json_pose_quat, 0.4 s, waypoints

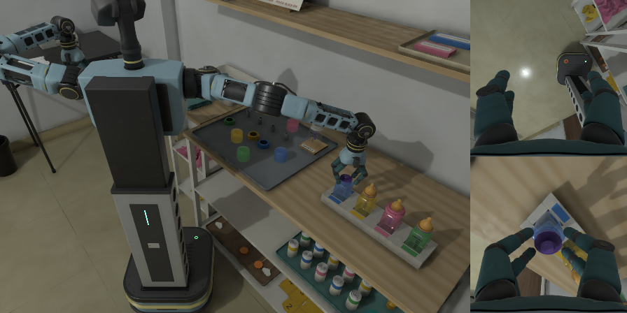R -128 -736 121, 0 0 -100, -7 -100 0, 43, tips 18 -30 130, 19 30 131, -19 29 131, -19 -30 131. L 328 341 290, 0 0 -100, 0 -100 0, 112, tips 19 66 131, 19 -66 131, -19 -66 131, -19 66 131. Base. Camera -974 -339 893, 78 0 -62, 0 -100 0
{"right": {"position": [-0.128, -0.736, 0.121], "rotation": [0.000, 0.999, -0.036, 0.001], "gripper": 0.043, "thumb": [0.018, -0.030, 0.130], "index": [0.019, 0.030, 0.131], "middle": [-0.019, 0.029, 0.131], "ring": [-0.019, -0.030, 0.131]}, "left": {"position": [0.328, 0.341, 0.290], "rotation": [0.000, 1.000, 0.000, 0.000], "gripper": 0.112, "thumb": [0.019, 0.066, 0.131], "index": [0.019, -0.066, 0.131], "middle": [-0.019, -0.066, 0.131], "ring": [-0.019, 0.066, 0.131]}, "base": [0.000, 0.000, 0.000]}

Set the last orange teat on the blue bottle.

{"right": {"position": [-0.119, -0.734, 0.172], "rotation": [0.001, 0.999, -0.038, 0.000], "gripper": 0.035, "thumb": [0.018, -0.026, 0.130], "index": [0.019, 0.026, 0.131], "middle": [-0.019, 0.025, 0.131], "ring": [-0.019, -0.026, 0.131]}}
